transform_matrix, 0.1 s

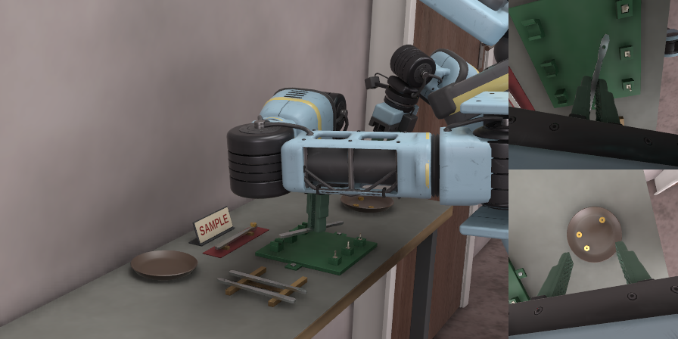R 462 -299 117, 30 -3 -95, -12 -99 -1, 60. L 450 22 62, 0 0 -100, -91 41 0, 9. Base. Camera -168 1343 570, 48 -84 -27, -87 -50 3
right matrix: 0.947 -0.123 0.295 0.462 -0.119 -0.992 -0.031 -0.299 0.297 -0.005 -0.955 0.117; gripper: 0.060
left matrix: -0.413 -0.911 -0.005 0.450 -0.911 0.413 0.000 0.022 0.002 0.004 -1.000 0.062; gripper: 0.009
base: 0.000 0.000 0.000

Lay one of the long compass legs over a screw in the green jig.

right matrix: 0.947 -0.123 0.296 0.462 -0.119 -0.992 -0.031 -0.298 0.297 -0.006 -0.955 0.118
left matrix: -0.634 -0.773 -0.005 0.447 -0.773 0.634 0.001 0.004 0.002 0.004 -1.000 0.062; gripper: 0.000
